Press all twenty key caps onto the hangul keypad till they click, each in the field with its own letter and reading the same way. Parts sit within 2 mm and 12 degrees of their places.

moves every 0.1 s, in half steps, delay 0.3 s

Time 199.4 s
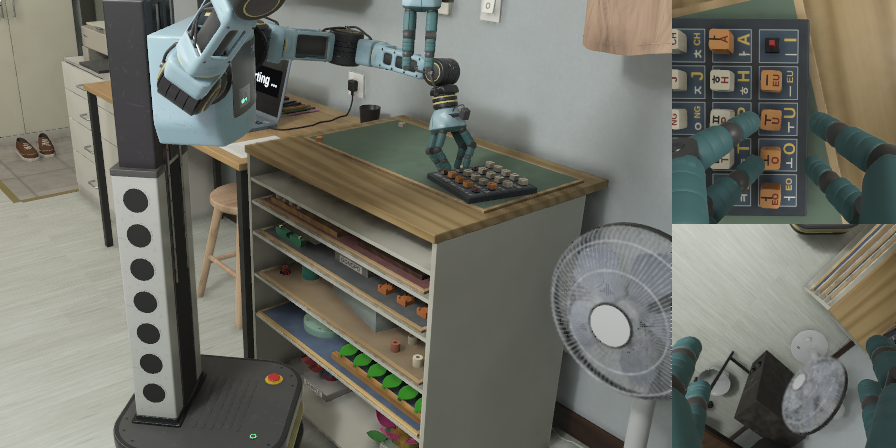C523 R538558585500600500513500599112t519434631i519566631m481566631r481434631e467526564 L571641685514594469408500460032t519524631i519476631m481478631r481522631e506583753

Lt500499500i500502500
hold
Li500501500
L496518501m500500502
L496518501
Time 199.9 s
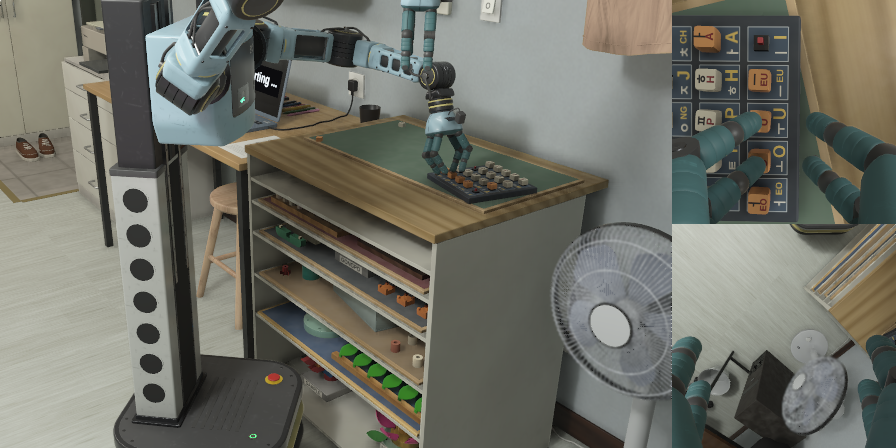C523 R537558584500600500513500599112t519434631i519566631m481566631r481434631e467526564 L570642684515594469408502460029t519523631i519477631m481478630r481522631e506584753

L496510501m500499503
L496494501
L496480512498496504500m500499503
L495466532498486504500
L493462563498472501500
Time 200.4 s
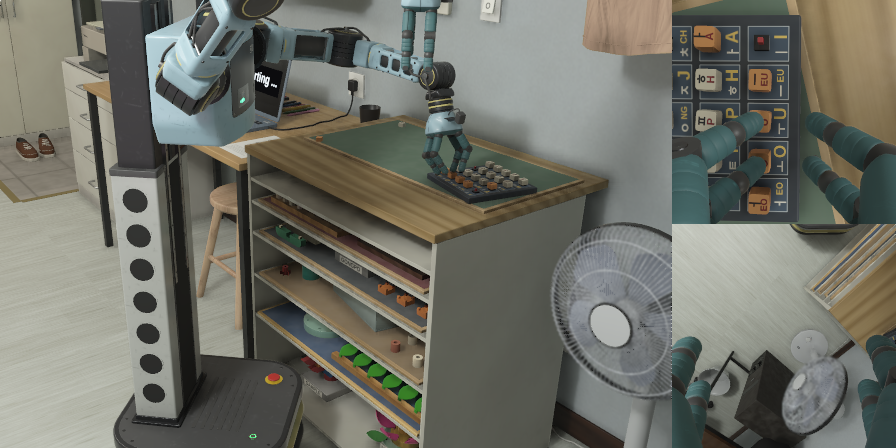C523 R537558584500600500513500599112t519434631i519566631m481566631r481434631e468526564 L570642684515594470408502460028t519522631i519478631m481478630r481522631e506584753

L489474597498458501500m500501499e454478563
L488488624498446501500
L488498644498438501500
L487500654500434500500m500500499
L486500660500432500500
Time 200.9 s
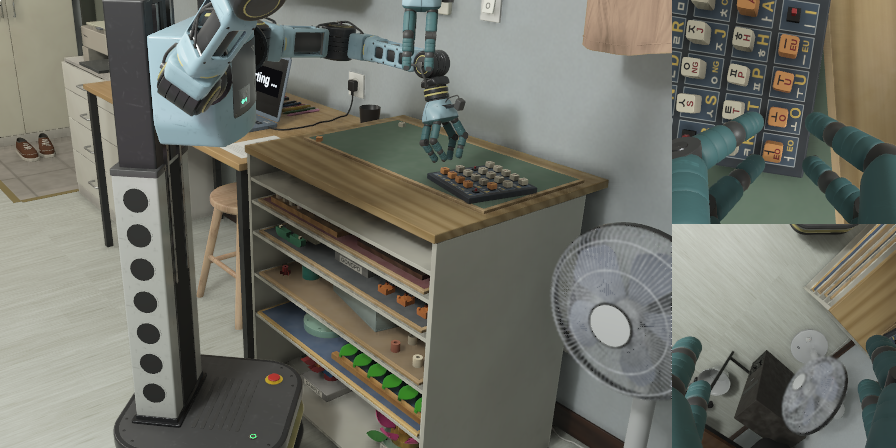C523 R538558584500600500513500599112t519434631i519566631m481566631r481434631e467526564 L569637696520594472417500444028t519522631i519478631m481478632r481522631e501581760

L485498658500432500500
L485498658500430500500
L483500659502430499500
L485500661503430501500
L482500661503432501500
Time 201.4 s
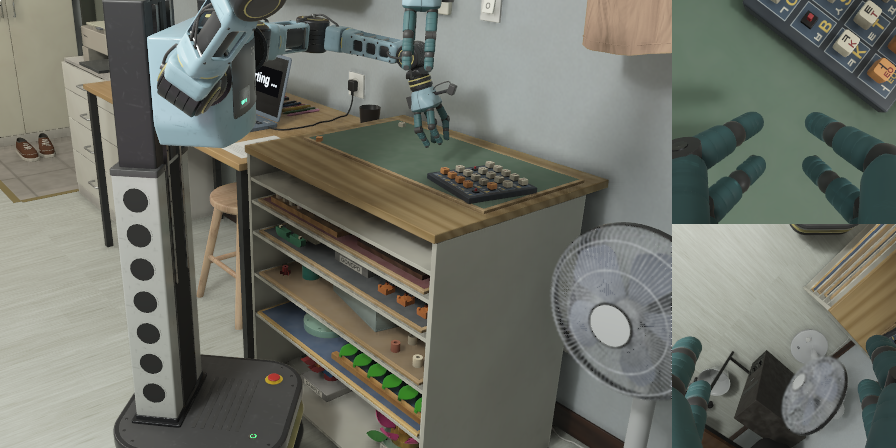C523 R538558585500600500513500599112t519434631i519566631m481566631r481434631e467527565 L567637731531594483455499411028t519522631i519478631m481478631r481522631e484579775

L482498661503432501500
L481498659502432499500
L481498659502430499500
L479498660502430499500
L479498660502430499500
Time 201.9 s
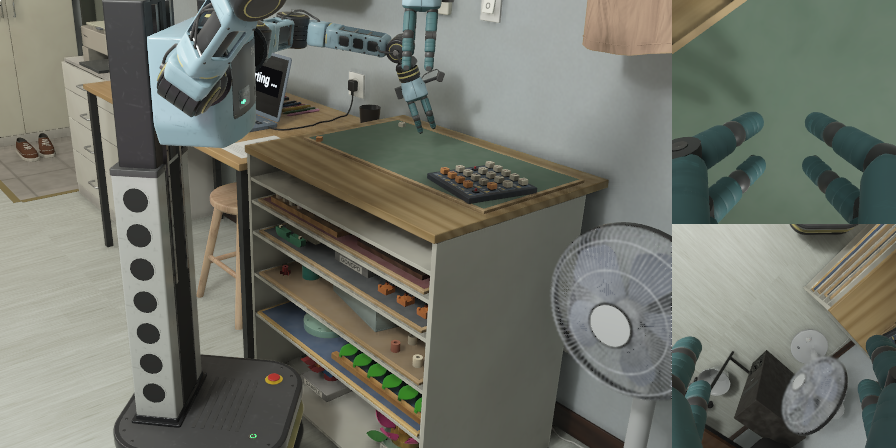C523 R538558585500600500513500599112t519434631i519566631m481566631r481434631e467527565 L563637767535594502507499400028t519522631i519478631m481478631r481522631e470577782

L478500656502432499500
L478500648503434501500
L480510633503442501500e529502492
L482524612503450501500e535506488
L487536587503462501500e537508487
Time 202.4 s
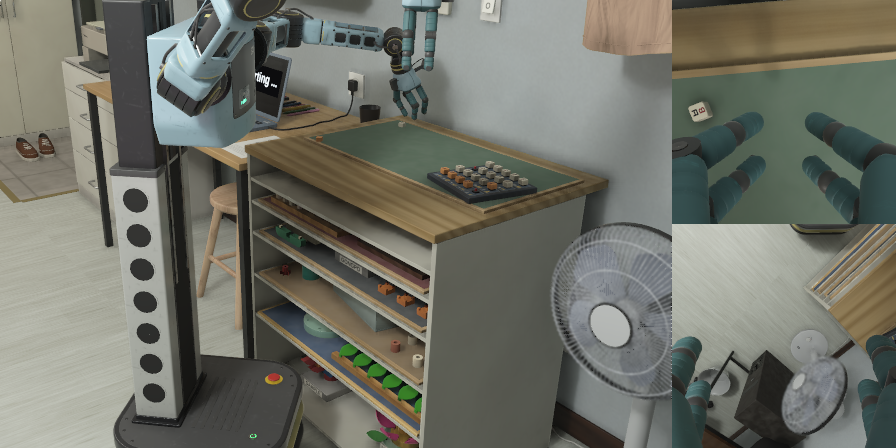C523 R538558585500600500513500599112t519434631i519566631m481566631r481434631e467527565 L559637803530594519556499417028t519522631i519478631m481478631r481522631e466576783

L492542559502474499500
L495542532502484499500
L497538514
L499528503
L499518498
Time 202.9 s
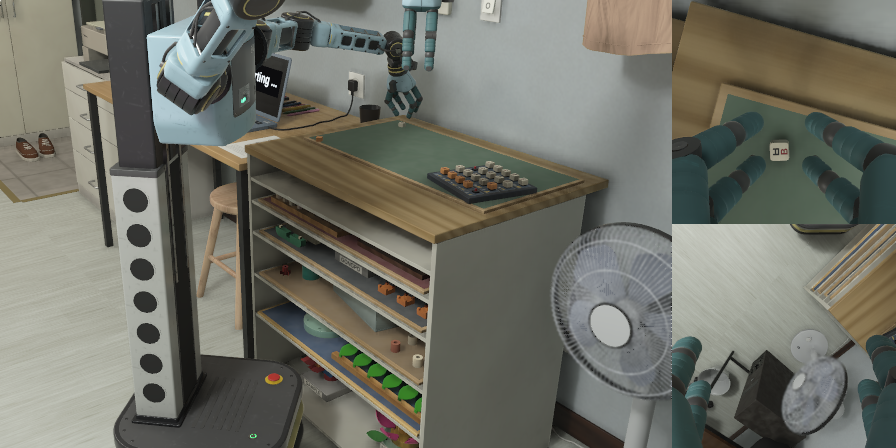C523 R538558585500600500513500599112t519434631i519566631m481566631r481434631e467526564 L555644824522594528579499439028t519522631i519478631m481478631r481522631e473578781

L498510497
L498504497
hold
L499498498
hold
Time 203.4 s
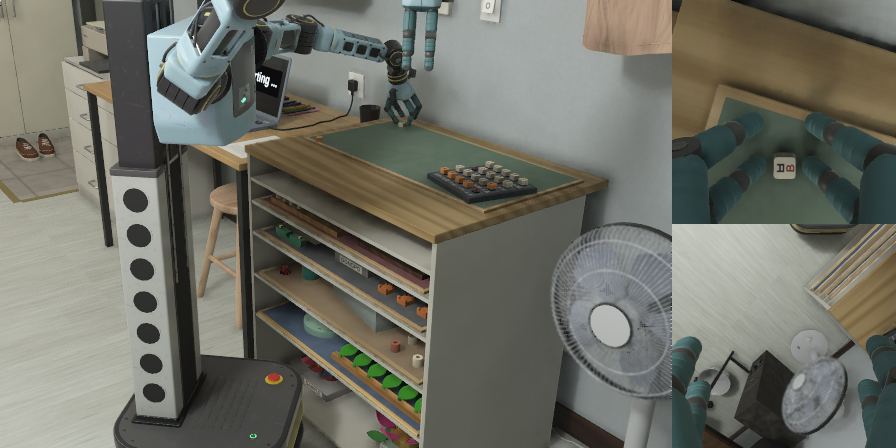C523 R538558585500600500513500599112t519434631i519566631m481566631r481434631e467526564 L555649825521593529581500441028t519522631i519478631m481478631r481522631e475580780

hold
L498498497498500501500t500495500i500505500m500505500r500495500
hold
L498498497498500501500t500495500i500505500r500495500
Lt500495500i500505500m500505500r500495500
Lt500495500i500505500m500505500r500495500
Lt500495500i500505500m500505500r500495500
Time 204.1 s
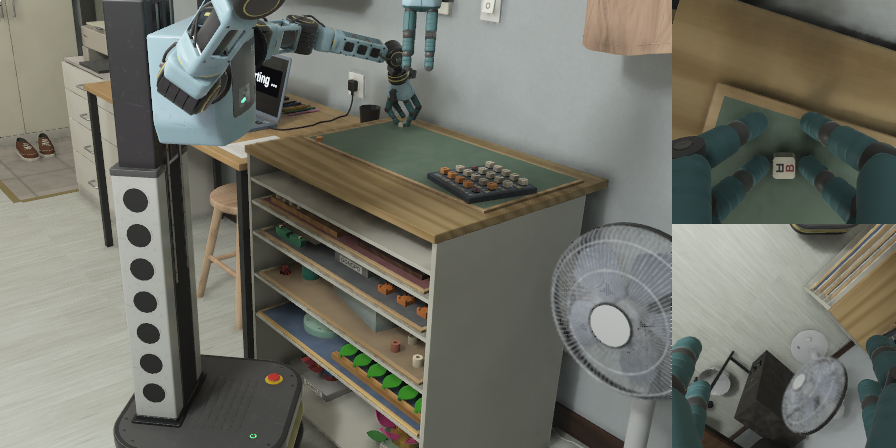C523 R538558585500600500513500599112t519434631i519566631m481566631r481434631e467526564 L555650825521594528581500441020t519518631i519481631m481482631r481519631e475580780

Lt500495500i500505500m500499500r500499500
L499496498t500495500i500505500m500499500
L499486498t500495500i500505500r500500499
L499474496500502500500t500494500i500505500
L504456478500510500500i500505500
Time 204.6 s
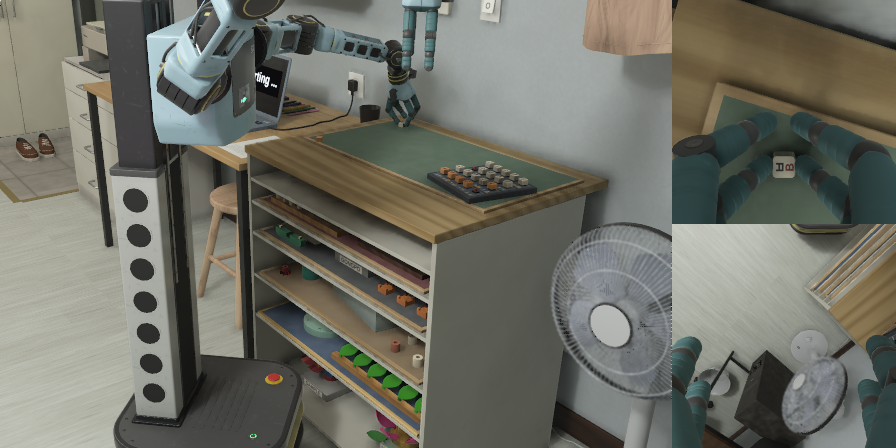C523 R538558585500600500513500599112t519434631i519566631m481566631r481434631e467526564 L555649825521594528581500441007t519511631i519488631m481484632r481516632e475580780

L512444453500522500500t500497498i500504498m500506498r500495498
L525442420500540500500t500490494i500517491m500520492r500481492
L534452391500554500500t500495497i500509495m500512496r500489496
L542468367500566500500t500499499i500503498m500505498r500495498
L547484353500572500500r500495499
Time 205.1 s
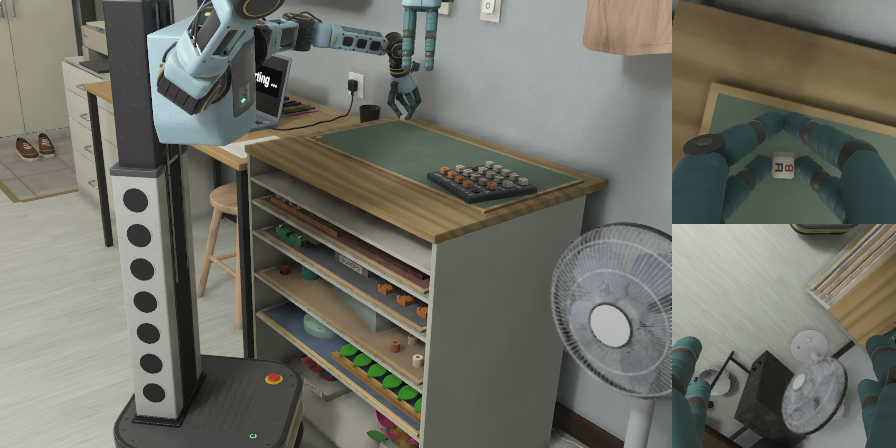C523 R538558585500600500513500599112t519434631i519566631m481566631r481434631e467526564 L557642820523594526575500434000t519506631i519493631m481484631r481515631e473578781

L547494346498576501500i500502499
L547498342498578501500
L547500339498578501500
L545500340499578498500e549504479
L545498340499578498500e556502471
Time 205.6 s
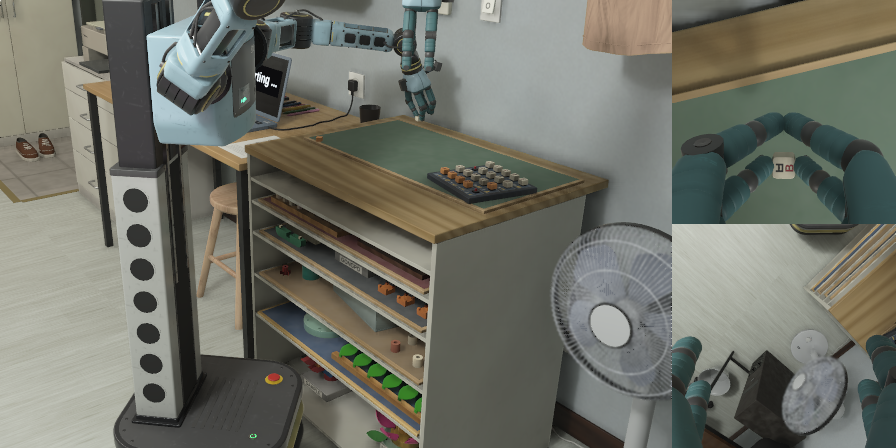C523 R538558585500600500513500599112t519434631i519566631m481566631r481434631e467526564 L567637791532594512534501406000t519506630i519493630m481485631r481515631e473577781

L544498341499578498500
L542498342498578501500
L540498344498578501500
L539498345500576500500i500503498
L539498345499576498500
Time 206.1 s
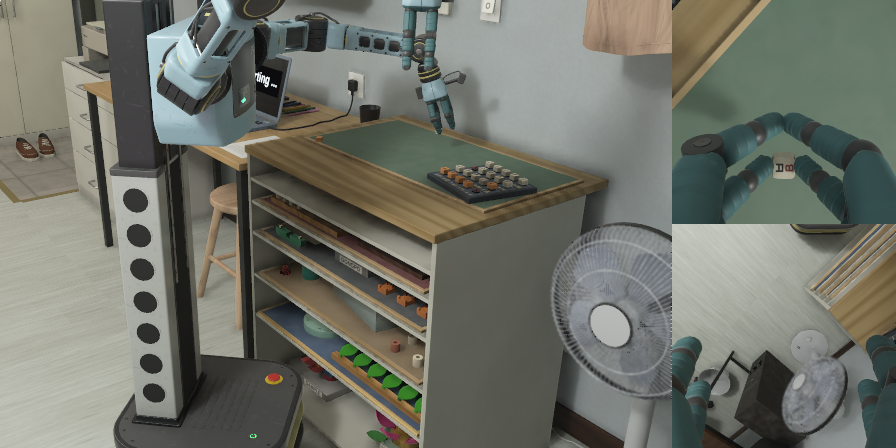C523 R538558585500600500513500599112t519434631i519566631m481566631r481434631e467526565 L578637756533594492475501403000t519506630i519493630m481485631r481515631e483578776

L536498351499574498500i500503499
L535498360499570498500
L528498379499560498500
L521500400499550498500
L515514429499536498500
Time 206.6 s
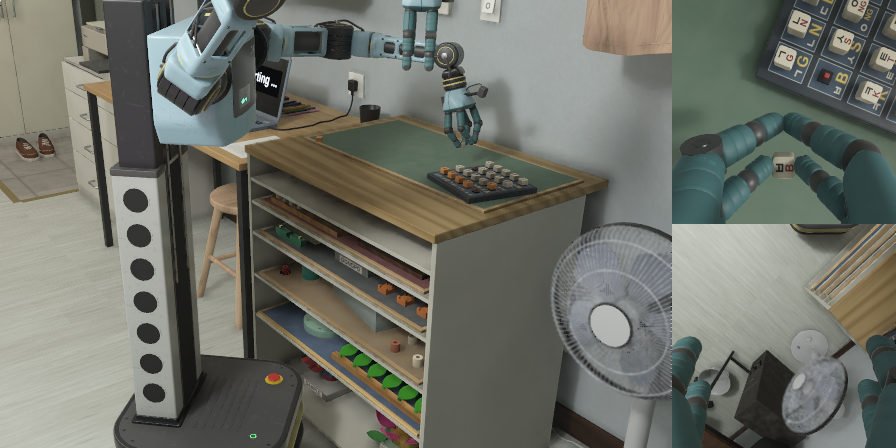C523 R538558585500600500513500599112t519434631i519566631m481566631r481434631e467526564 L587637722523594475426500433000t519506630i519493630m481485631r481515631e500581762

L509528453500524500500
L503526476500512500500
hold
hold
hold
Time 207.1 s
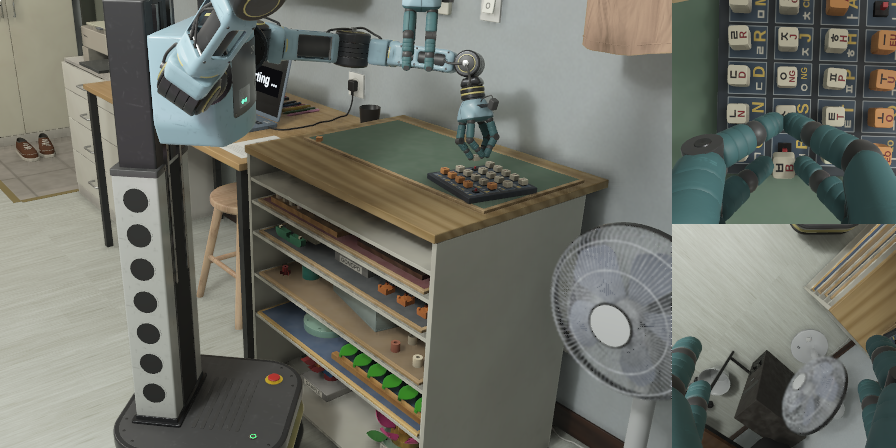C523 R538558585500600500513500599112t519434631i519566631m481566631r481434631e467526564 L592640704513594469409499459000t519506630i519493630m481485631r481515631e510583745

hold
hold
L499504498
L499510498
L497514499
L497514499
